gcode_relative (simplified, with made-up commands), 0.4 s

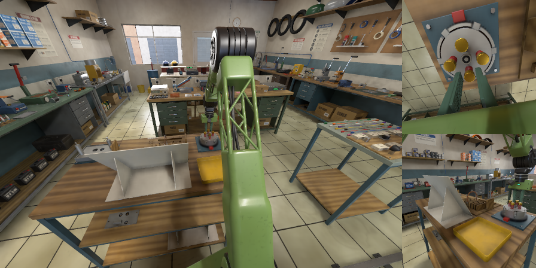R 811 -214 95, 1 2 -100, 17 99 2, 28. Base. Head -22 32. Camera 23 161 623, 78 -31 -54, -37 -93 0

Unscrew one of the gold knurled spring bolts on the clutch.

G91 G1 X0.0 Y0.0 Z0.0 A0.0 B0.0 C0.0 S0.0
